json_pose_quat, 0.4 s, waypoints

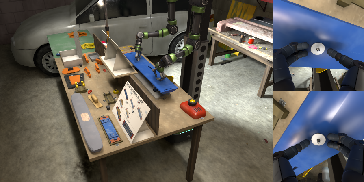R 422 -205 118, 2 5 -100, -64 -76 -5, 43, tips 0 -30 130, 12 29 131, -12 29 131. L 420 228 119, 2 -13 -99, 17 -98 13, 45, tips 0 30 129, 12 -31 131, -12 -33 130. Base. Camera 1305 1803 1154, -33 -77 -54, -92 40 -1
{"right": {"position": [0.422, -0.205, 0.118], "rotation": [0.027, -0.939, 0.342, 0.001], "gripper": 0.043, "thumb": [0.000, -0.030, 0.130], "index": [0.012, 0.029, 0.131], "middle": [-0.012, 0.029, 0.131]}, "left": {"position": [0.420, 0.228, 0.119], "rotation": [0.064, 0.994, 0.088, 0.006], "gripper": 0.045, "thumb": [0.000, 0.030, 0.129], "index": [0.012, -0.031, 0.131], "middle": [-0.012, -0.033, 0.130]}, "base": [0.000, 0.000, 0.000]}

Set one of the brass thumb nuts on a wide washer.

{"right": {"position": [0.422, -0.204, 0.259], "gripper": 0.042, "thumb": [0.000, -0.031, 0.130], "index": [0.012, 0.030, 0.131], "middle": [-0.012, 0.029, 0.130]}, "left": {"position": [0.421, 0.228, 0.211], "rotation": [0.065, 0.994, 0.088, 0.007], "gripper": 0.043, "thumb": [0.000, 0.031, 0.130], "index": [0.012, -0.030, 0.131], "middle": [-0.012, -0.030, 0.131]}}
